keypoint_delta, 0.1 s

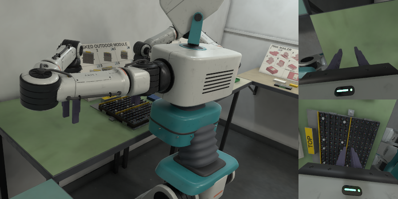R -6 485 1141, 0 100 0, 77 0 -64, 18. L -241 460 860, 0 100 0, -77 0 64, 50. Base. Camera 551, 5 38 92, 99 -13 0

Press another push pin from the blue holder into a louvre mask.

R529500543501500500501500500 L500500500500500500500500500 B500500500
